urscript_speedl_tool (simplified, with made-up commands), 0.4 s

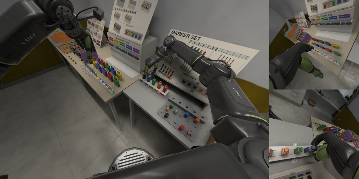R 111 412 509, 0 100 0, -97 0 -23, 26, tips 15 26 124, 24 67 125, 6 67 125, -10 40 66, -22 39 60. L -212 224 420, 0 100 0, 22 0 -98, 96, tips 15 12 123, 21 -106 124, 4 -106 125, -13 -107 122, -28 -104 102. Base. Camera 524, 0 76 66, 100 0 0

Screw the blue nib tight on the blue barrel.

right: speedl(in_tool([0.001, 0.003, -0.003, -0.01, -0.01, -0.55]), a=5)
right: rq_move(221)
right: set_thumb([0.000, 0.007, 0.000])
right: set_index([0.000, -0.010, 0.000])
right: set_middle([0.000, -0.012, 0.000])
right: set_ring([0.000, 0.000, 0.000])
right: set_little([0.000, 0.000, 0.000])
left: speedl(in_tool([-0.003, 0.000, 0.000, 0.00, 0.00, 0.00]), a=5)
left: rq_move(0)
left: set_thumb([0.000, 0.000, 0.000])
left: set_index([0.000, 0.000, 0.000])
left: set_middle([0.000, 0.000, 0.000])
left: set_ring([0.000, 0.000, 0.000])
left: set_little([0.000, 0.000, 0.000])
set_base([0.000, 0.000, 0.000])
